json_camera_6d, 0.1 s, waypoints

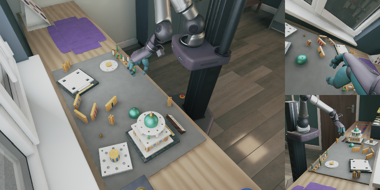R -18 -110 957, 1 69 73, -100 6 -5, 34, tips 15 23 124, 24 71 125, 6 72 125, -10 40 67, -21 39 60. Base. Camera 798, -1 -69 -73
{"arm": {"position": [-0.018, -0.110, 0.957], "rotation": [0.081, 0.725, -0.684, -0.997, 0.062, -0.051], "gripper": 0.034, "thumb": [0.015, 0.023, 0.124], "index": [0.024, 0.071, 0.125], "middle": [0.006, 0.072, 0.125], "ring": [-0.010, 0.040, 0.067], "little": [-0.021, 0.039, 0.060]}, "base": [0.000, 0.000, 0.000]}

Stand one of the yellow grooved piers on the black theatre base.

{"arm": {"position": [0.064, -0.061, 0.954], "rotation": [0.034, 0.728, -0.685, -0.999, 0.029, -0.018], "gripper": 0.034, "thumb": [0.015, 0.022, 0.124], "index": [0.024, 0.071, 0.125], "middle": [0.006, 0.071, 0.125], "ring": [-0.010, 0.040, 0.066], "little": [-0.021, 0.039, 0.059]}, "base": [-0.001, 0.000, 0.000]}
